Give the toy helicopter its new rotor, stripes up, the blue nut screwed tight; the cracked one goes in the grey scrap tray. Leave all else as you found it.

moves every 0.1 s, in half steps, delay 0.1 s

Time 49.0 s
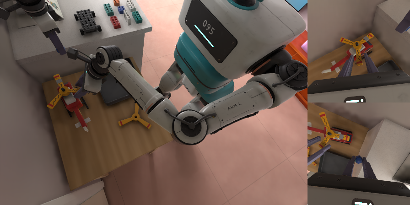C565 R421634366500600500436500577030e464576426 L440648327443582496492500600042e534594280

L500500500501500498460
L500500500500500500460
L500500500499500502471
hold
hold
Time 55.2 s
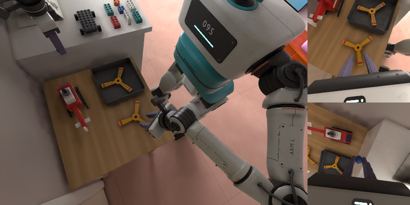C565 R421634366500600500436500577030e464576426 L511666305463590524555500584042e590595238

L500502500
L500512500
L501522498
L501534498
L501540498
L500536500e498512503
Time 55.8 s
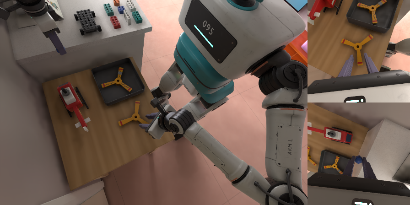C565 R421634366500600500436500577030e464576426 L511672305464590524555500584042e591599239

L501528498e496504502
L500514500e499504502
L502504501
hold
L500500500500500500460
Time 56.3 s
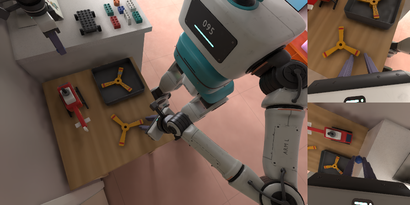C565 R421634366500600500436500577030e464576426 L511677305463590524555500584042e590599240

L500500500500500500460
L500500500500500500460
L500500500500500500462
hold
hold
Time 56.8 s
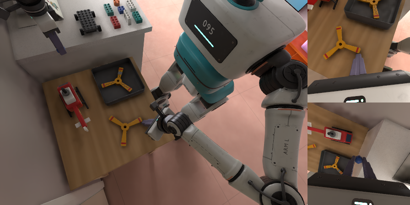C565 R421634366500600500436500577030e464576426 L511677305463590524555500584000e590599240

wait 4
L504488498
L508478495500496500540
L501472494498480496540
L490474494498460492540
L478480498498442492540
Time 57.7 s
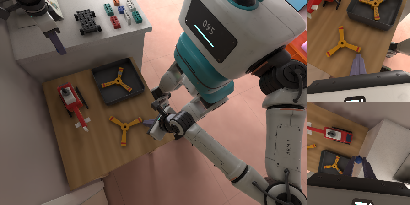C565 R421634366500600500436500577030e464576426 L511672304463591519545500589000e589598240

L471488502497428494540e429522523
L468490502497424498523e419524531
L467488501496424502500e420524537
L469490501497428505500
L474490501498436508500
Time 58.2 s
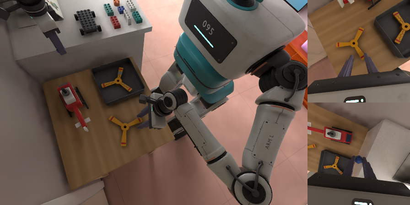C565 R421634366500600500436500577030e464576426 L503669304462592491479501598042e569605248

L481494501498454508500
L488496500499474506500
L495498501500488504500
hold
L500500500500500500500
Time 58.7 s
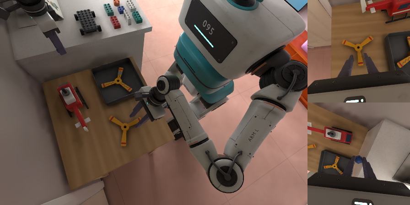C565 R421634366500600500436500577030e464576426 L500667304462590478450500587042e563609254

L500500500
L500502500
L500510500
L502520501
L502530501
L502538501
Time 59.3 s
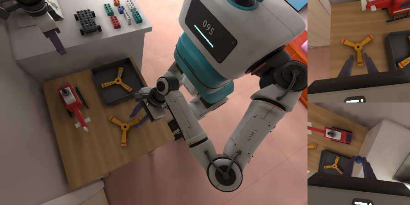C565 R421634366500600500436500577030e464576426 L500671304462590478450500587042e563611254

L500534500501502498500
L500524500
L500512500500500500500
L502504501
hold
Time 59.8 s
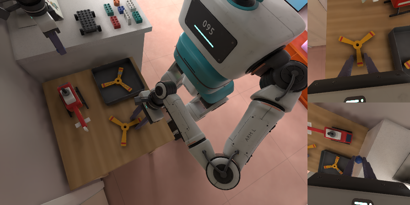C565 R421634366500600500436500577030e464576426 L500677304462590478451500587042e564613255

L500500500500500500460
L500500500500500500460
L500500500500500500460
L500500500500500500462
hold
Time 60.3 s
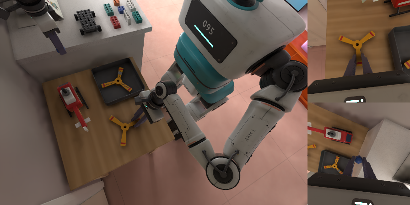C565 R421634366500600500436500577030e464576426 L500677304462590478451500587020e564613255

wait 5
L500486500
L497468501
L494444503500502500500
L485424505501508498500
L470412508501516498500e473444495
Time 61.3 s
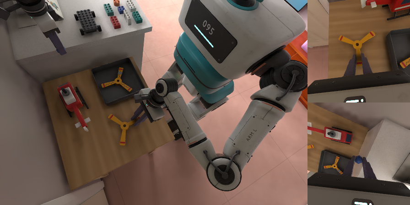C565 R421634366500600500436500577030e464576426 L499668305462590479452500588020e562608254

L452408514500522496500e465440500
L432418521500534496500
L415434527502544497500
L404448529503548499500
L400456532501550503500
